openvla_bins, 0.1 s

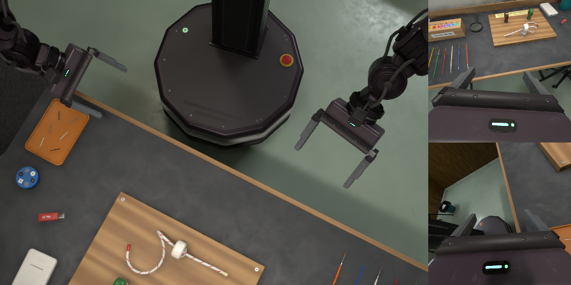R -235 -115 1251, 77 37 51, -50 86 13, 108. L 219 40 1115, -46 76 46, -75 -61 26, 110. Camera 1259, -1 -26 -97

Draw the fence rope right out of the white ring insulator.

134 145 121 123 127 134 204 128 128 128 128 128 128 255
